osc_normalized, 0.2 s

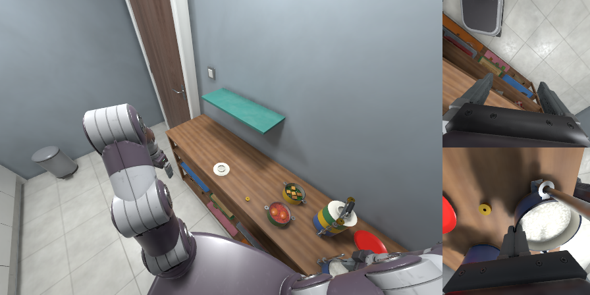R 269 -462 57, 8 17 -98, -87 49 1, 5. L 322 432 268, 0 0 -100, 0 100 0, 94. Base. Camera 18 25 862, 66 22 -71, 31 -95 0

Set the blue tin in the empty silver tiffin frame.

[-0.002, -0.001, 0.003, 0.000, 0.000, 0.000, 0.67, 0.000, 0.000, 0.000, 0.000, 0.000, 0.000, -1.00, 0.000, 0.000, 0.000]
